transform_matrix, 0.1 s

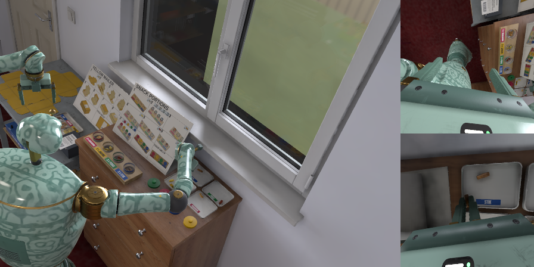R 595 -453 989, 42 -4 -91, -25 -96 -8, 9. L 340 175 1331, 0 0 -100, 61 -79 0, 110. Base. Camera -742 -743 2404, 74 15 -65, 32 -93 16
right matrix: 0.871 -0.251 0.423 0.595 -0.260 -0.965 -0.038 -0.453 0.418 -0.077 -0.905 0.989; gripper: 0.009
left matrix: 0.792 0.611 -0.002 0.340 0.611 -0.792 -0.002 0.175 -0.003 0.000 -1.000 1.331; gripper: 0.110
base: 0.000 0.000 0.000

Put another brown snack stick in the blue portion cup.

right matrix: 0.921 -0.104 0.375 0.572 -0.101 -0.994 -0.029 -0.440 0.376 -0.011 -0.926 1.027; gripper: 0.008
left matrix: 0.792 0.611 -0.001 0.339 0.611 -0.792 -0.002 0.175 -0.002 0.001 -1.000 1.331
